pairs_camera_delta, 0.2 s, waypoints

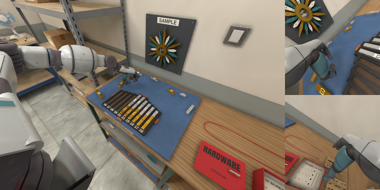R 606 206 217, 0 71 70, 63 -55 56, 119, tips 21 -14 152, 30 130 154, 6 130 155. L -85 -100 882, 10 68 73, -88 40 -25, 9, tips 24 -38 133, 26 -79 136, 9 -54 93. Base. Head 39 44. Camera 619, 0 -72 -70

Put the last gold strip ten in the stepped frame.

R: position x=+0 y=+0 z=+0 | L: position x=-5 y=-19 z=+19 rotation rx=+0.5 ry=-7.1 rz=-7.0 grip=-1 thumb thumb_x=+0 thumb_y=+0 thumb_z=+0 index index_x=+0 index_y=+0 index_z=+0 middle middle_x=+0 middle_y=+0 middle_z=+0 | base forward=+0 left=+0 turn_left=+0.0
